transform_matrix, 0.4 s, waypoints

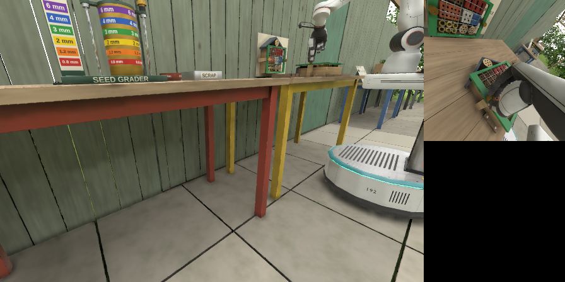R 525 101 923, 2 -5 -100, 33 -94 5, 11, tips 18 49 175, 33 79 176, 10 84 178, -14 61 79, -31 60 72. Base. Camera -27 1587 807, 70 -63 -33, -67 -74 -2
matrix: 0.945 0.327 0.018 0.525 0.328 -0.944 -0.046 0.101 0.002 0.050 -0.999 0.923; gripper: 0.011; thumb: 0.018 0.049 0.175; index: 0.033 0.079 0.176; middle: 0.010 0.084 0.178; ring: -0.014 0.061 0.079; little: -0.031 0.060 0.072
base: 0.000 0.000 0.000

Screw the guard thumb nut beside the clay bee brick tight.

matrix: 0.973 0.233 -0.005 0.524 0.232 -0.971 -0.048 0.101 -0.016 0.046 -0.999 0.919; gripper: 0.000; thumb: 0.022 0.056 0.173; index: 0.033 0.078 0.176; middle: 0.009 0.078 0.176; ring: -0.014 0.060 0.082; little: -0.030 0.059 0.074
